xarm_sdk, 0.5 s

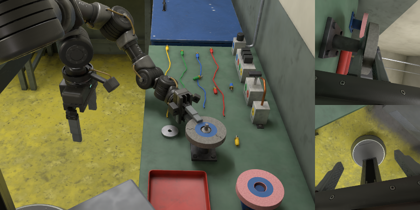R 381 -71 253, 0 0 -100, 0 -100 0, 110. L 657 155 90, 60 -80 0, 0 0 100, 20. Camera 657 -711 842, -12 77 -62, 99 16 1
right.set_servo_cartesian([380.7, -71.2, 252.8, 180.0, 0.0, 0.0])
right.set_gripper_position(850)
left.set_servo_cartesian([656.8, 155.0, 90.3, 90.0, 0.4, 36.9])
left.set_gripper_position(153)

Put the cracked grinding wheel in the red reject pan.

right.set_servo_cartesian([380.4, -71.3, 253.1, 180.0, 0.0, 0.0])
left.set_servo_cartesian([657.0, 155.0, 113.4, 89.9, 0.4, 36.9])
left.set_gripper_position(4)
